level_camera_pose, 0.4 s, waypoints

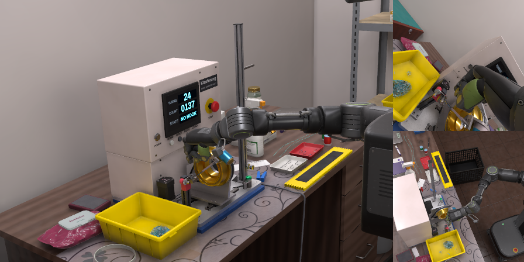R -46 555 1383, -20 93 32, -77 -35 53, 0, tips 23 46 76, 21 53 110, 6 50 71, -12 47 64, -27 44 58. Camera 763, -2 32 95, 100 6 0
R488639596480593532423465553000t500500500i500500500m500500500r500500500l500500500

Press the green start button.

R503626600472591529430460559000t501501501i500499500
